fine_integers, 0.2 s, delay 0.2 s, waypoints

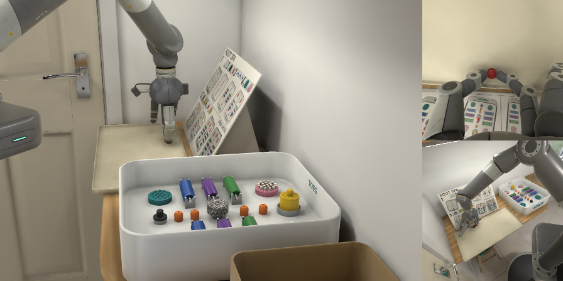R 161 597 30, -1 1 -100, -74 68 2, 18, tips 0 -23 176, 30 119 162, 0 18 179, -30 125 157. Base. Camera 1130 -534 539, -55 77 -34, 81 58 0
16097,59743,3011,12626,-28693,-252,1757,0,-2307,17626,3034,11883,16208,0,1780,17860,-3034,12456,15710,0,0,0

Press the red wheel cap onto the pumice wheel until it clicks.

16093,59723,3017,12641,-28675,-255,4,0,-1309,17225,3034,11213,16711,0,273,17145,-3034,11438,16474,1,0,3
